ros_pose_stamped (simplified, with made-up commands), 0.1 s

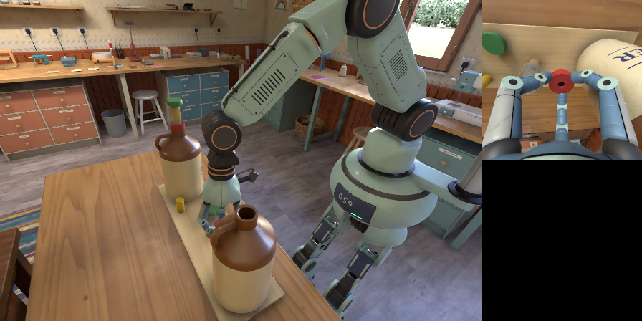R 521 -80 105, 4 9 -100, 49 87 10, 33, tips 0 -25 144, 20 12 144, -21 13 145. Base. Camera 716 274 569, -47 -69 -55, -84 54 4
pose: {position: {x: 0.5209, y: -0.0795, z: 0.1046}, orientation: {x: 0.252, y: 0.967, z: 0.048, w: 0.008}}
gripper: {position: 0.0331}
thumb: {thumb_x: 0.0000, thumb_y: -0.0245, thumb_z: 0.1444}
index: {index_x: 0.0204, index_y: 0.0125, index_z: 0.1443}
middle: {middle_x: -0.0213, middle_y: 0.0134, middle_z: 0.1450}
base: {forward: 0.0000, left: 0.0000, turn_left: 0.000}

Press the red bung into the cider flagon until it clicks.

pose: {position: {x: 0.5210, y: -0.0756, z: 0.1678}, orientation: {x: 0.251, y: 0.967, z: 0.048, w: 0.007}}
gripper: {position: 0.0185}
thumb: {thumb_x: 0.0000, thumb_y: 0.0132, thumb_z: 0.1187}
index: {index_x: -0.0232, index_y: -0.0130, index_z: 0.1025}
middle: {middle_x: 0.0230, middle_y: -0.0140, middle_z: 0.1011}
base: {forward: -0.0003, left: 0.0001, turn_left: 0.000}
